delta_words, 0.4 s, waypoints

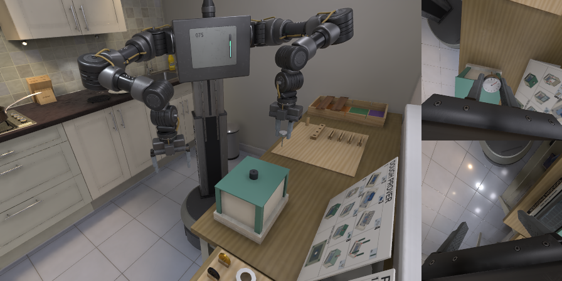R -171 477 703, 0 100 0, 98 0 20, 110. L 262 406 787, 0 100 1, 78 0 -62, 33. Base. Camera 1413, -3 47 88, 100 6 0

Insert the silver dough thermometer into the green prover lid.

R right 0 L left 111 up 25 near 108 tipaway 0 close 9
